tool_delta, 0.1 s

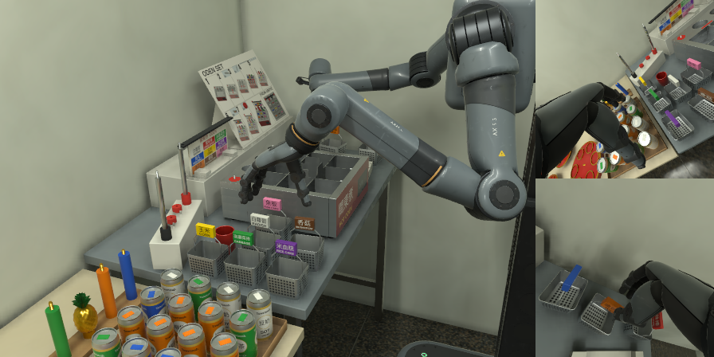R 212 578 1844, 2 100 0, 62 -1 79, 27, tips 16 25 124, 25 68 124, 6 69 124, -13 40 66. L -1 453 937, 0 100 0, 91 0 -42, 96, tips 17 13 122, 29 -106 123, 6 -107 125, -18 -107 121. Base. Camera 741, -2 40 91, 100 5 0

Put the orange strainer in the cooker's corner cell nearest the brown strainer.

R500500505500500500499t500500500i500500500m500500500r500500500 L500500500t500500500i500500500m500500500r500500500 B500500500
